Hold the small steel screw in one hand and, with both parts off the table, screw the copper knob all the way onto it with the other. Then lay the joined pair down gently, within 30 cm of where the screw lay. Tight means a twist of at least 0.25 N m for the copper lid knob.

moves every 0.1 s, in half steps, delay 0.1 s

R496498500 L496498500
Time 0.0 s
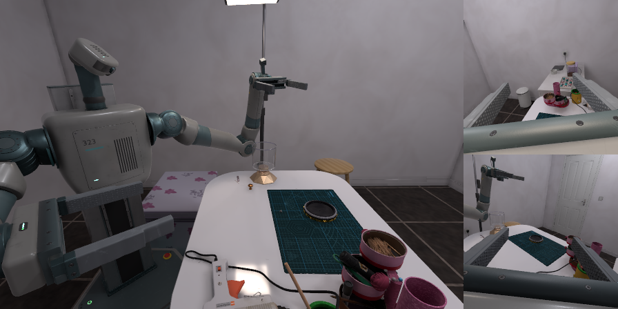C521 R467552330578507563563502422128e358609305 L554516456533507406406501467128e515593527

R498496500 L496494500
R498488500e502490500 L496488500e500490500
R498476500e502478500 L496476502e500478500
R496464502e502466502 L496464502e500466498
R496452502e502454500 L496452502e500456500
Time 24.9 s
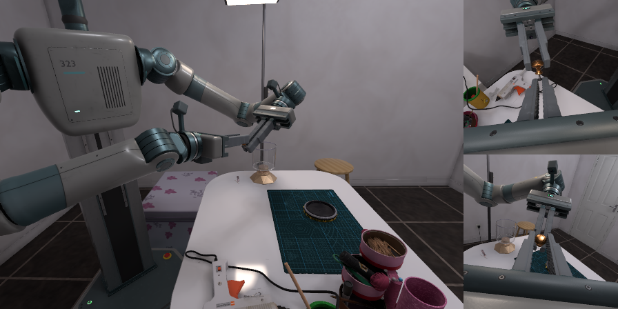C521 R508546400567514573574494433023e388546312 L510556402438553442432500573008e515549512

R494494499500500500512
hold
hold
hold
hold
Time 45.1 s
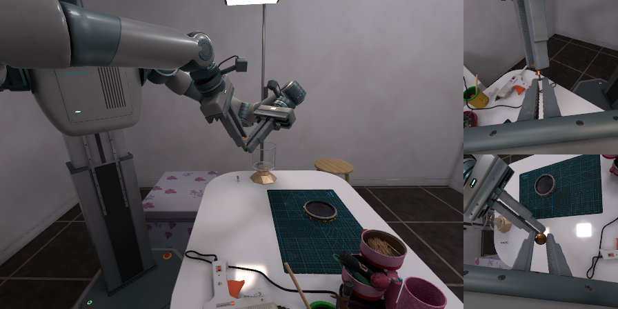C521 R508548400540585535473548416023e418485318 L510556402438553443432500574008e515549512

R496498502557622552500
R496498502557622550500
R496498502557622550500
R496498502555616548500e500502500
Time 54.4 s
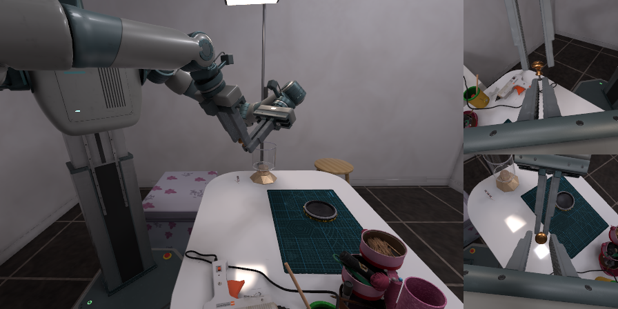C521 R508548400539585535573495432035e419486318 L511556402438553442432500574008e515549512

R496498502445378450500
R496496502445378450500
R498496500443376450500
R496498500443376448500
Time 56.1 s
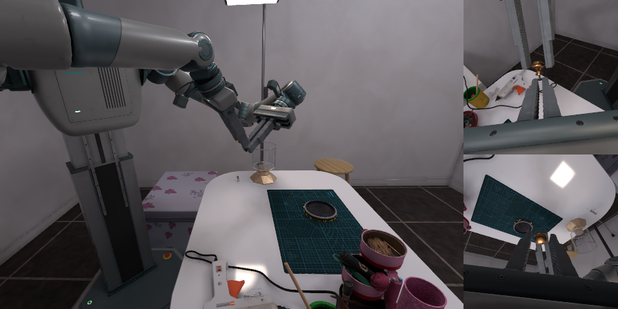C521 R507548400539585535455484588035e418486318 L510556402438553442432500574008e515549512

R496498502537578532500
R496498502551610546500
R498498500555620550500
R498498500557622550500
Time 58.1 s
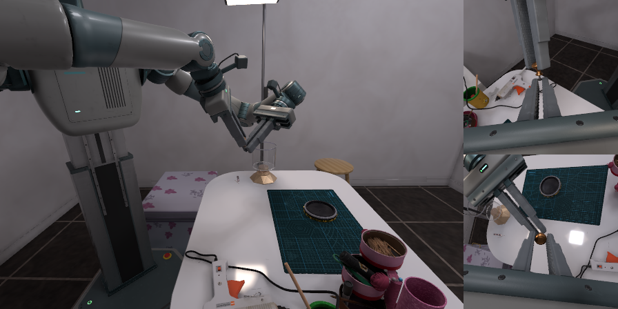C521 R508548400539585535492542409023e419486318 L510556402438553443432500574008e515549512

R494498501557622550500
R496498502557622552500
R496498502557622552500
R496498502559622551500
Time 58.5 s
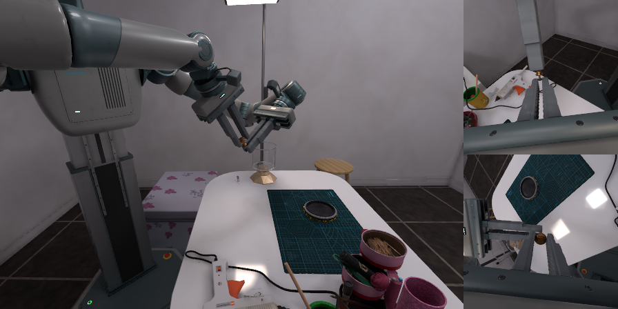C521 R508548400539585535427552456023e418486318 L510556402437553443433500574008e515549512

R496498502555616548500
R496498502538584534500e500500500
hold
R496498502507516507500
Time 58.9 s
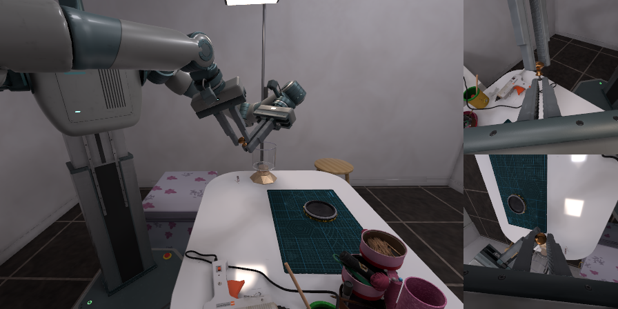C521 R508548400539585536409531527023e418487318 L510556402438553443432500574008e515549512

hold
hold
hold
R496498502482460484512
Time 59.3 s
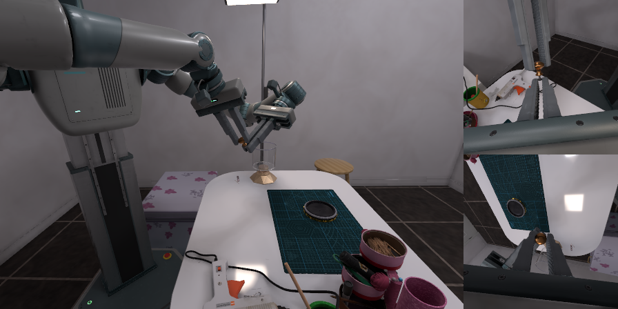C521 R508548400539585535410527534023e419486318 L510556402438553442432500574008e515549512

R496498502463420468500
R496498502449388454500
R498498500445380450500
R498498500443378450500
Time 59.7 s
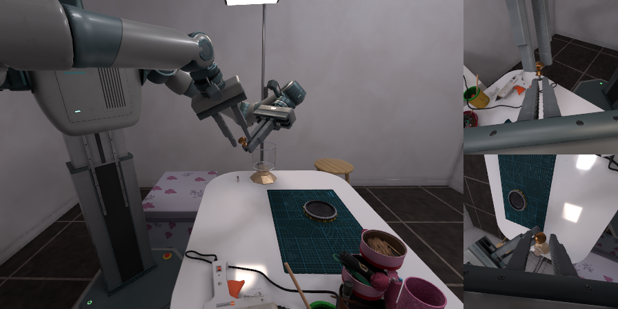C521 R507548400539585535410543497035e419486318 L511556402438553442432500573008e515549512

R496498500443378450500e502496502
R496498500443378450500
R496498500443378450500
R498498500443376450500
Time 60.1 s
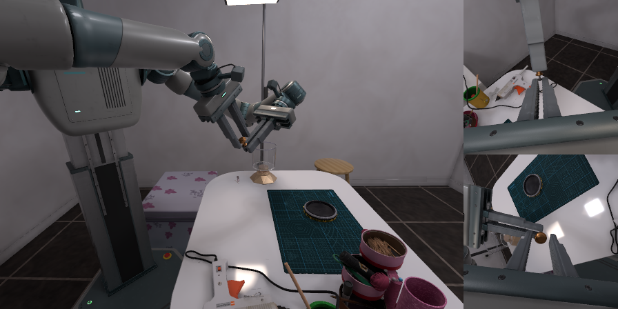C521 R507548400539585535452551429035e419486318 L511556402438553442432500574008e515549512

R498496500443376448500
R498498500445376450500
R496498500445378450500
R496498500443378450500e502498502
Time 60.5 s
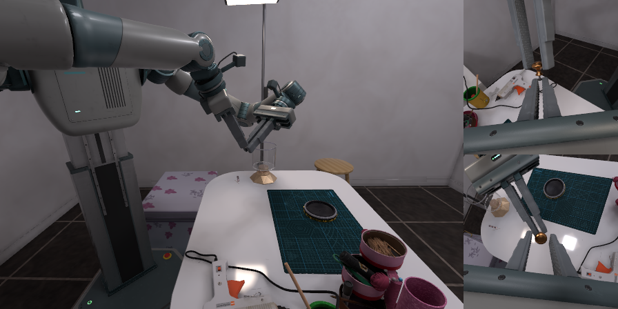C521 R508548400539585535527526407035e419486318 L511556402438553442432500574008e515549512

R496498502443378448500
R496498502443378448500
R496498502443378450500
R496498500443378450500
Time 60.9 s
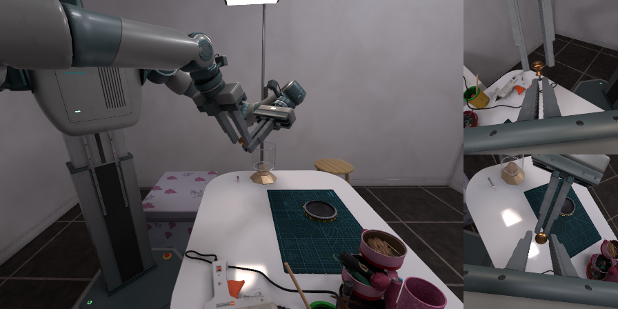C521 R508548400539585535583484447035e419486318 L510556402438553442432500574008e515549512

R498496500443376450500
R498498500443376450500
R496498500443378450500
R496498502443378450500e502496502
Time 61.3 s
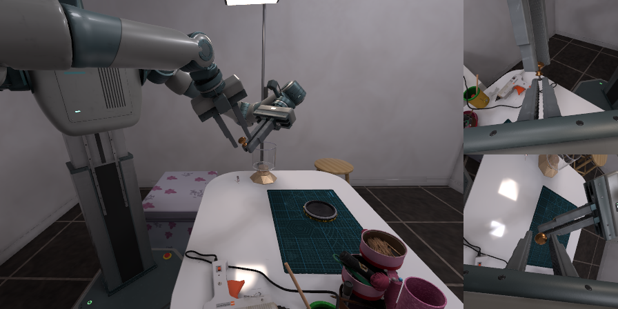C521 R508548400539585536585452522035e419486318 L511556402438553442432500574008e515549512

R496498500443378450500
R496498500443378450500
R498498500443378450500
R498498500443378450500
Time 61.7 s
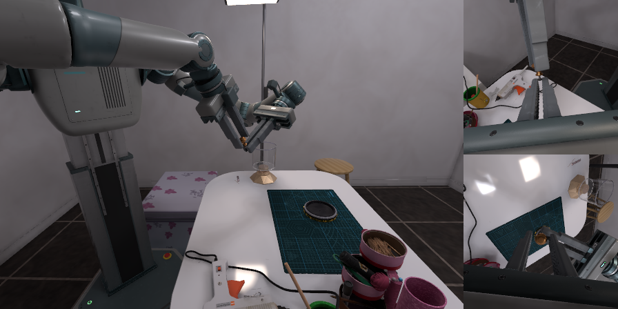C521 R507548400539585536531452582035e418486318 L510556402438553442432500574008e515549512

R498496502447384452500
R496498502462416466500
hold
R496498500493484493500
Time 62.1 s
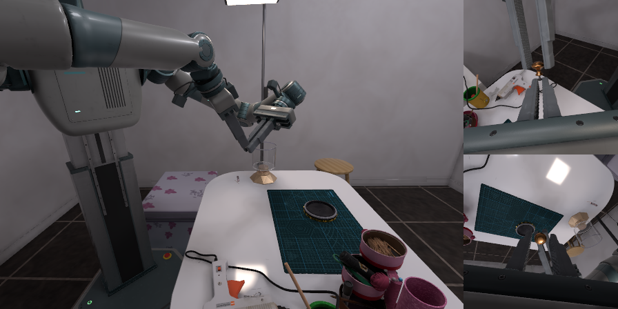C521 R508548400539585536462480590035e419486318 L511556402438553442432500574008e515549512

hold
hold
hold
R496498500518540516465
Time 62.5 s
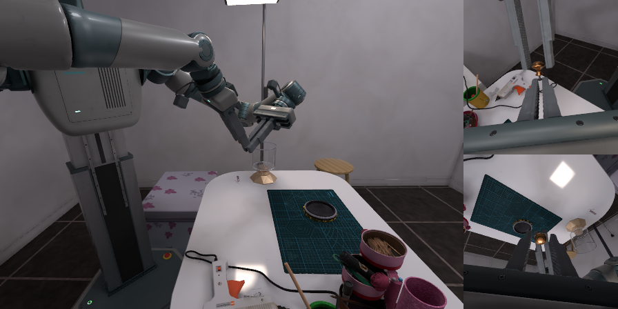C521 R508548400539585536455484588035e419486318 L510556402438553442432500574008e515549512

R496498500537580532500e502494502
R496498502551612546500
R496498500555620550500
R496498502555622550500
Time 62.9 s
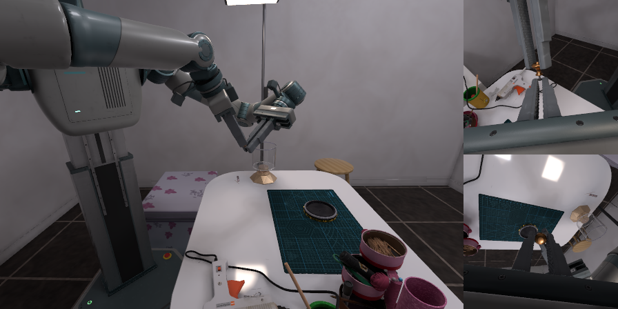C521 R508548400539585536490465593023e418485318 L510556402438553442432500574008e515549512

R498498500557622550500
R498498500557622550500
R496498500557622550500
R496498500557622552500
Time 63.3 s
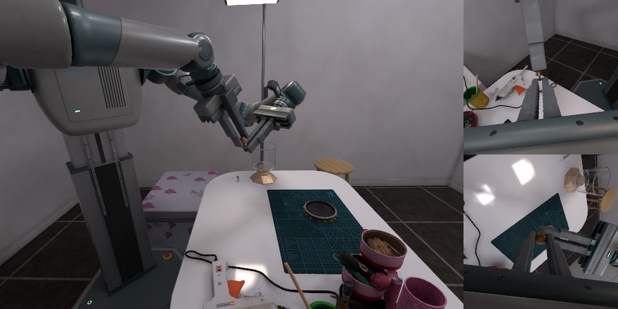C521 R508548400539585536561447559023e418486318 L510556402438553442432500574008e515549512

R496500500557622552500e502498502
R496500500557622552500
R496500500555624550500
R496498500555624550500
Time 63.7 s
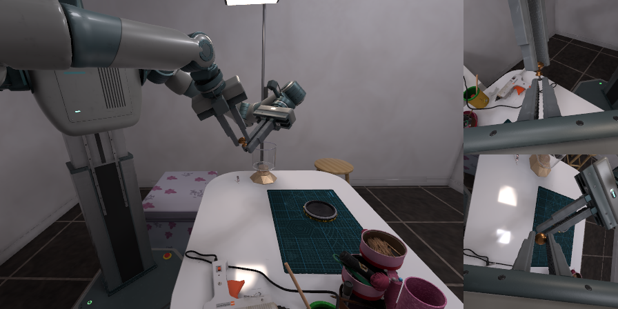C521 R508548400539585536592464486023e418486318 L510556402438553442432500574008e515549512

R496498502557622552500
R496498502557622552500
R496498502557622550500
R496498502557622550500
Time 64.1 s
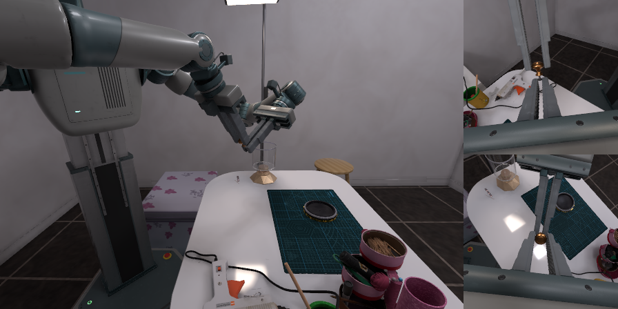C521 R508548400539585536562504422023e419486318 L510556402438553443432500574008e515549512

R494498501557622550500
R494498501557622550500e500502500
R496498502557622550500
R496498502557622550500
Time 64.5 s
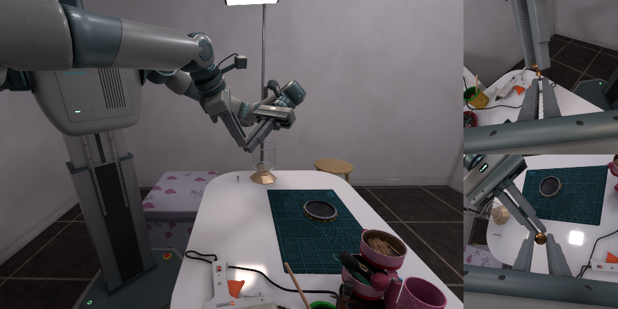C521 R508548400539585535492542409023e419486318 L510556402438553443432500574008e515549512

R496498502559622553500
R496498502559622551500
R496498502557622550500e500502500
R496498502557622550500
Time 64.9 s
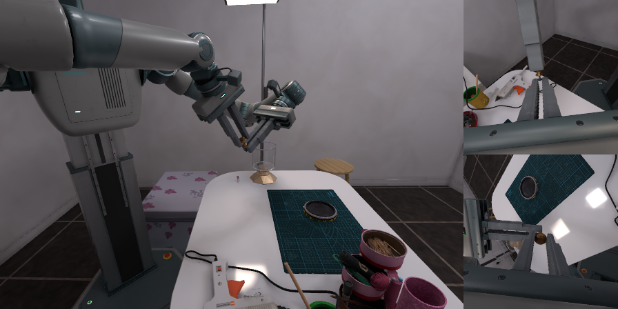C521 R508548400539585536427552456023e419487318 L510556402438553443432500574008e515549512

R496498502555616548500
R496498502538584534500
R496498502522546519500
hold
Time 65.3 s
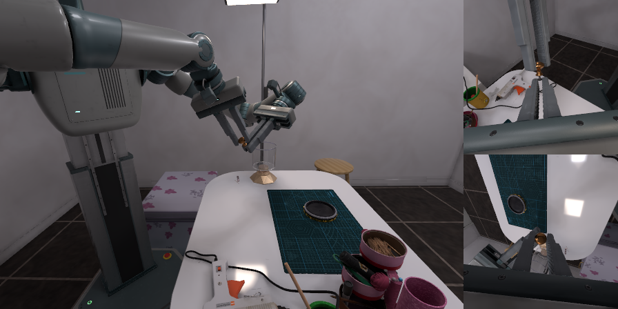C521 R508548400539585535409531527023e419487318 L510556402438553443432500574008e515549512

hold
hold
hold
R496498500482460484512
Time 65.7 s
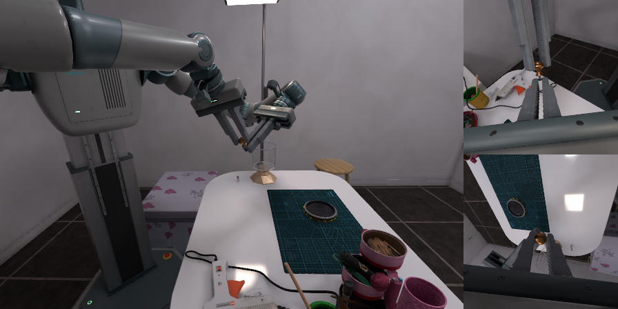C521 R508548400539585535410528534023e419487318 L510556402438553443432500574008e515549512

R496498500463420468500
R496498500449388454500e502496502
R498498500445380450500
R498498500443378450500
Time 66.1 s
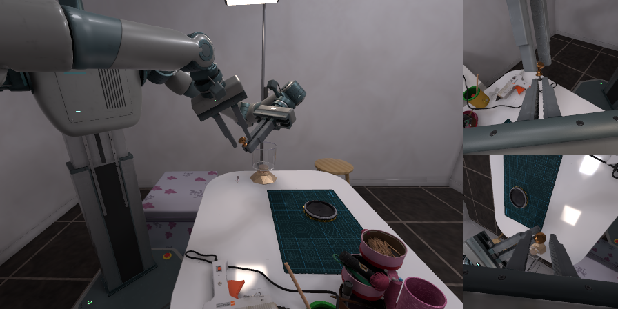C521 R507548400539585536412546487035e419487318 L511556402438553442432500573008e515549512

R498498500443378450500
R496498500443378450500
R496498500443378448500
R496498500443378448500
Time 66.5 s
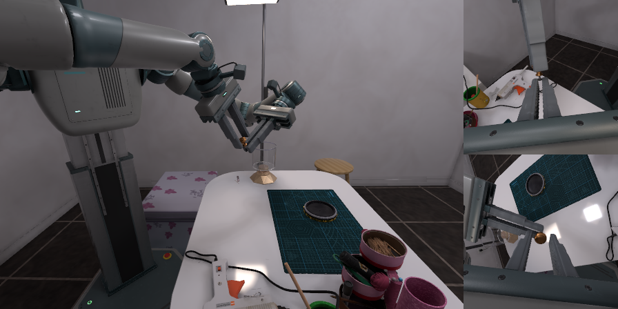C521 R508548400539585535461550423035e419486318 L511556402438553442432500573008e515549512

R496498500443378450500
R498498502443378450500
R498498502443376450500e502496502
R498498502443376450500
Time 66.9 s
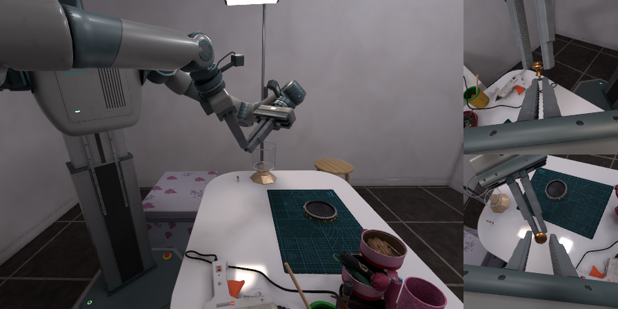C521 R508548400539585535535521409035e419486318 L510556402438553442432500574008e515549512

R496498500443376450500
R496496500443378450500
R496496500445378450500
R496496500445378450500
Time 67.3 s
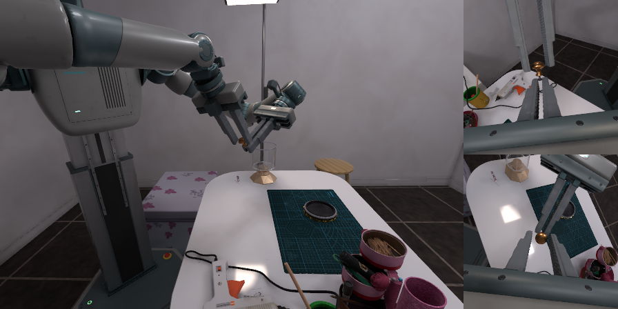C521 R508548400539585535587479455035e419486318 L511556402438553442432500574008e515549512

R498498500443378450500
R498498500443378450500
R496498502443376450500e502498502
R496498502443376450500
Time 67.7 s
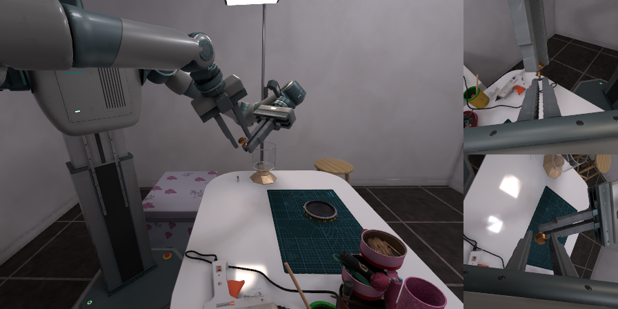C521 R508548400539585535581450531035e419486318 L510556402438553442432500574008e515549512

R496498502443376450500
R496498500443378448500
R498498500443378450500
R496498500443378450500
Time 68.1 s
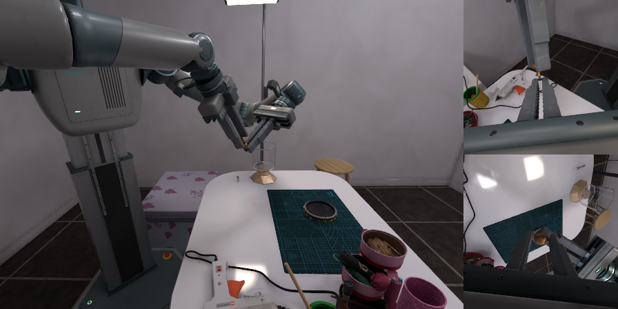C521 R508548400539585536521454586035e419486318 L510556402438553442432500574008e515549512

R498498502447384452500e502496502
R496498502462416466500
hold
hold
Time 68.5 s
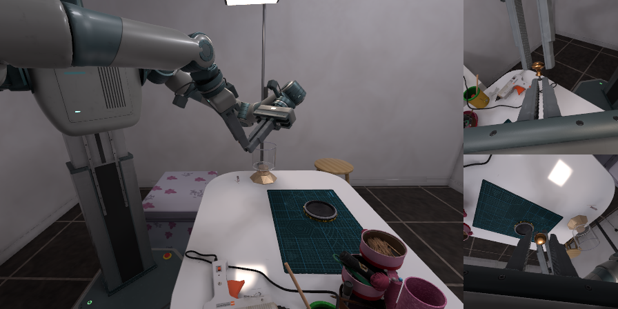C521 R508548400539585536458482589035e419485318 L511556402438553442432500574008e515549512

hold
hold
R498498500518540516465
R498498500537578532500
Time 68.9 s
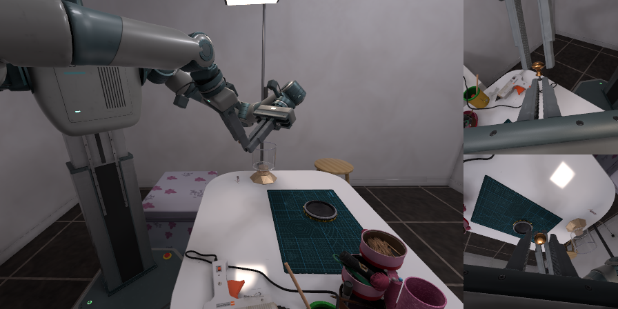C521 R507548400539585535456484588035e419485319 L510556402438553442432500574008e515549512

R498498500552610544500
R496498500555620548500
R496498500557622550500
R496498500557624550500
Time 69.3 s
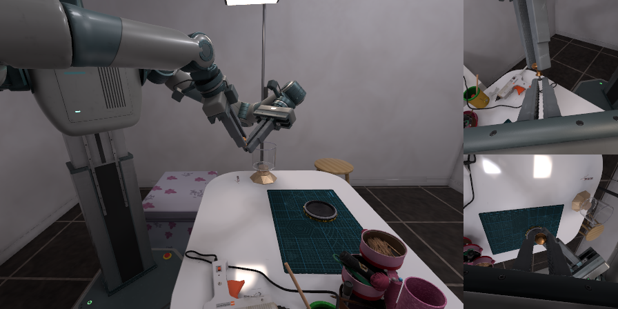C521 R508548400539585536518455587023e419486318 L510556402438553442432500574008e515549512

R496498500557624550500
R496498500555622550500e502496502
R496498500557622550500
R496500500557622552500
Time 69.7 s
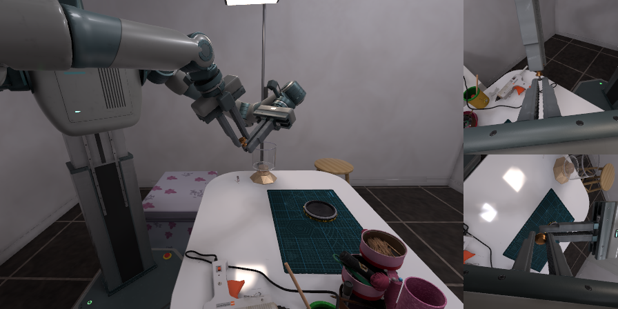C521 R508548400539585536579449534023e418486318 L510556402438553442432500574008e515549512

R496500500557622552500
R496500500557622552500
R496498500555622552500
R496498500557622552500
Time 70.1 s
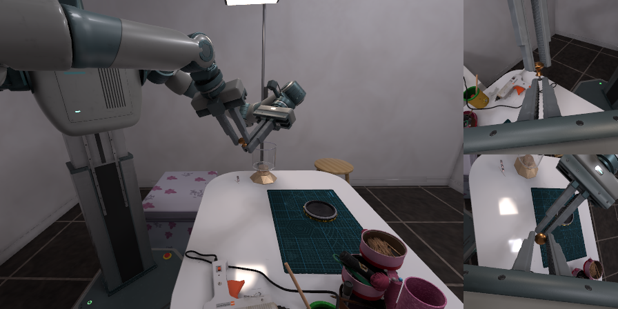C521 R508548400539585536588477458023e419486318 L510556402438553442432500574008e515549512

R496498502557622552500e502496502
R496500502557624550500
R494500501555622550500
R494498501557622550500
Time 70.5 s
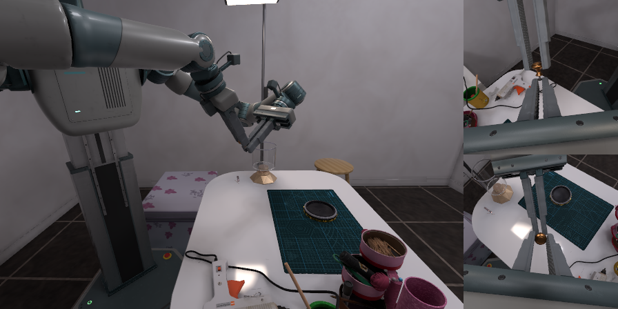C521 R508548400539585536538520410023e419486318 L510556402438553443432500574008e515549512

R496498502557622552500
R496498502559622553500
R496498502557622552500
R496498502557622550500
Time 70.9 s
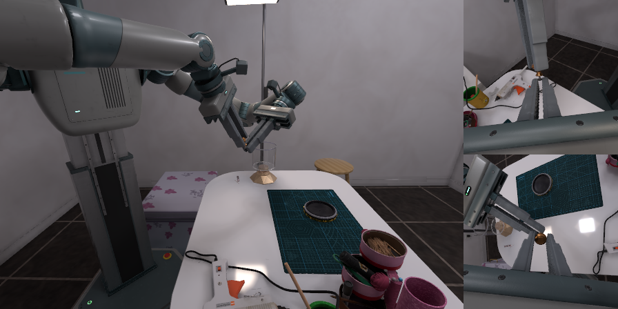C521 R508548400539585536464550421023e419486318 L510556402438553443432500574008e515549512

R496498502557622550500
R496498502557622550500e500502500
R496498502557622550500
R496498502553616548500
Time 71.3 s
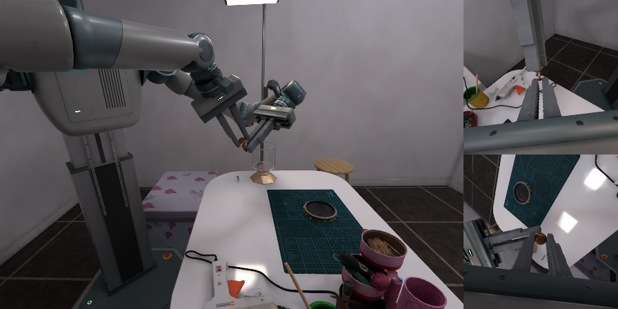C521 R508548400539585535413547484023e419487318 L510556402438553443432500574008e515549512

R496498502538584534500
hold
hold
hold
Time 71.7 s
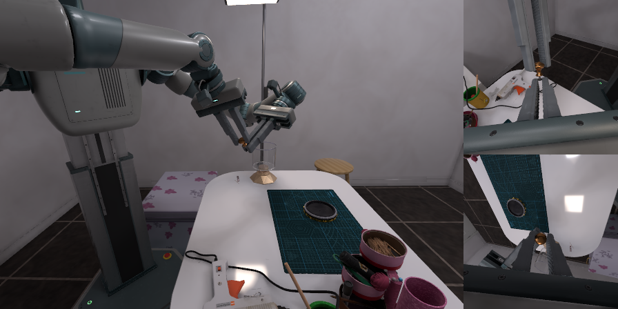C521 R508548400539585535410528533023e419486318 L510556402438553442432500574008e515549512

R496498502502500500500
hold
R496498502491478491512
R496498502472442477500
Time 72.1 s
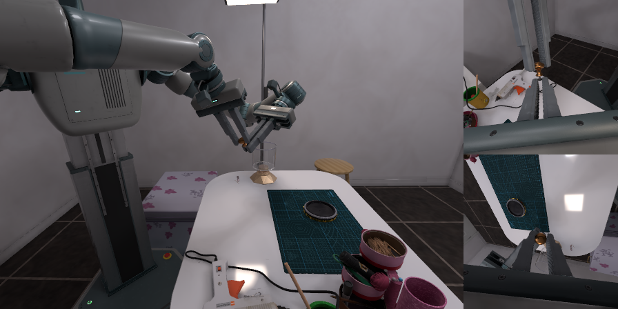C521 R508548400539585536410528533024e419487318 L510556402438553443432500574008e515549512

R496498500456406461500
R498498500447386452500
R498498500445380450500
R498498500443378450500e502496502
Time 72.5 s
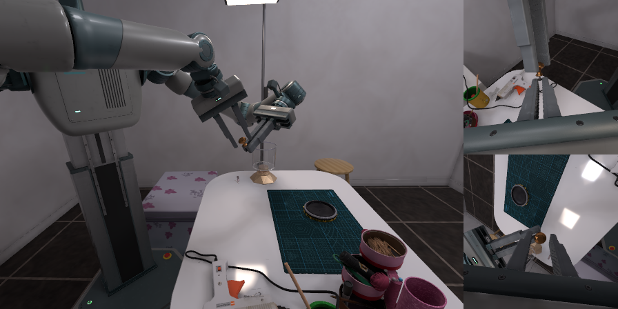C521 R508548400539585536415548477035e419487318 L511556402438553442432500573008e515549512

R496498500443378450500
R496498500443376450500
R496498500443376450500
R498496500443378448500
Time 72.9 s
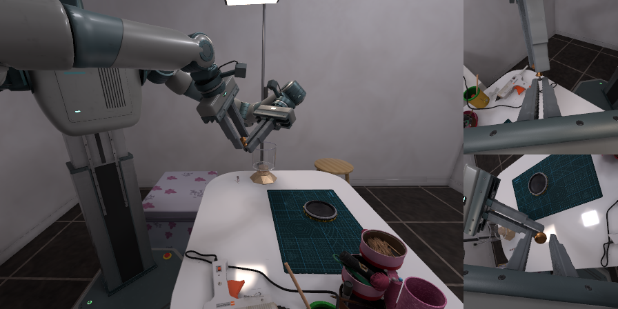C521 R508549400539585535470548418035e419486319 L510556402438553442432500574008e515549512

R498498500445378448500
R496498502445378450500
R496498500443378450500e502498502
R496498502443378450500
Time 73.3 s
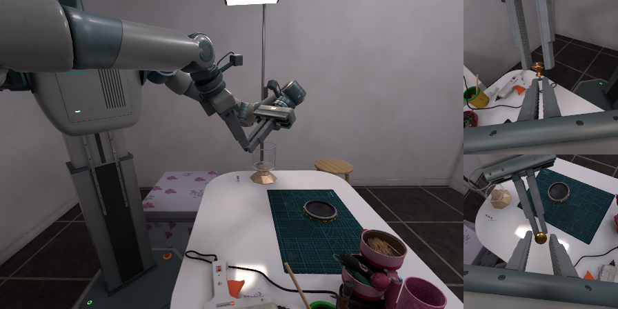C521 R508549400539585536544517412035e419487318 L510556402438553442432500574008e515549512

R496498500443376450500
R496498502443376450500
R498496500443378450500
R498498500443378448500e500498500
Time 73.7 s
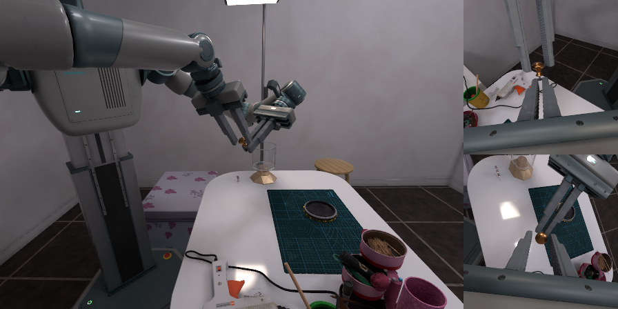C521 R508549400539585535590474464035e419486318 L510556402438553442432500574008e515549512

R496498500443378450500
R496498500443376450500
R496498502443378450500
R498498502445378450500
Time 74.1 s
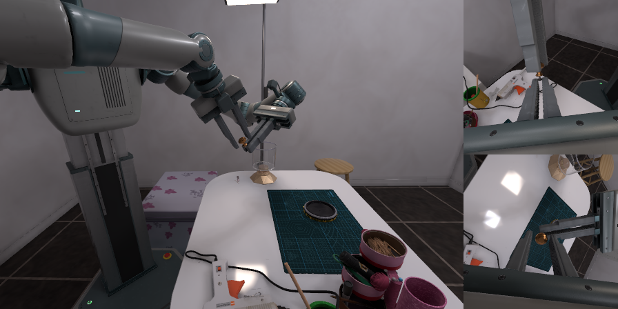C521 R508549400539585535576449540035e419485318 L510556402438553442432500574008e515549512

R498498502443378450500
R498496500443376450500
R496496500443376450500
R496498500443378450500
